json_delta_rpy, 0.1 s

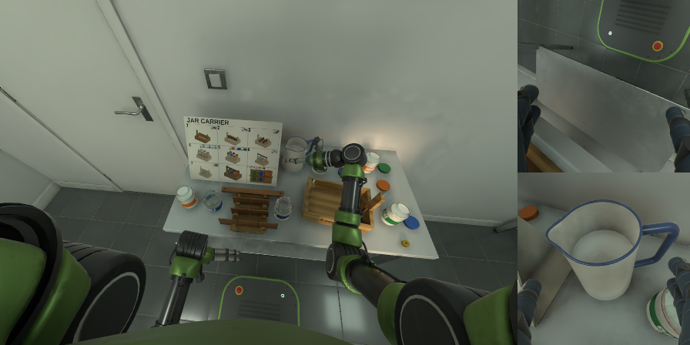R 661 -137 136, 66 35 -67, 47 -88 0, 126, tips 0 -75 145, 12 74 147, -12 74 147. L 227 167 -11, 8 -47 -88, -15 86 -48, 126, tips 0 75 145, 12 -74 147, -12 -74 147. Base. Head 6 55. Camera 103 7 789, 56 6 -82, 10 -99 0

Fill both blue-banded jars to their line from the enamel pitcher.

{"right": {"position": {"x": 7.4, "y": 3.9, "z": -7.7}, "rotation": {"roll": 0.0, "pitch": 0.2, "yaw": -0.2}}}
